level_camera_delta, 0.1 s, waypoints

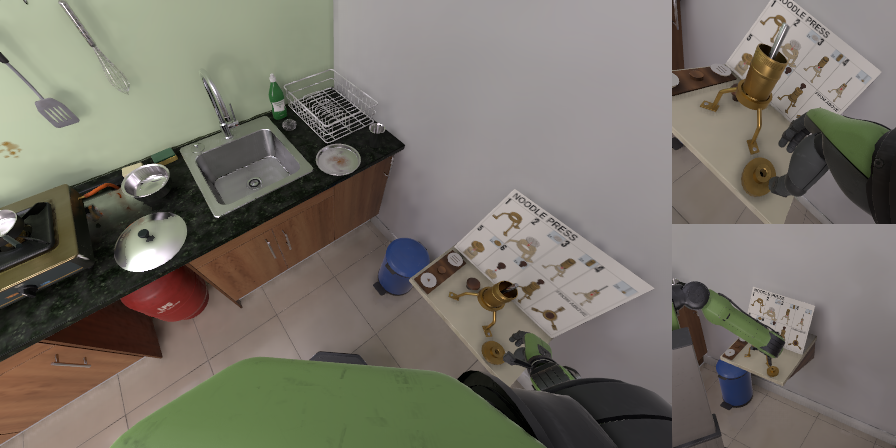R 512 813 82, -3 100 1, 68 1 73, 47, tips 15 16 124, 24 78 125, 6 78 125, -10 40 66. Base. Camera 918, 0 84 54, 100 0 0

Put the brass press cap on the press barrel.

R501537502499496498499t500500500i500500500m500500500r500500500 B500500500
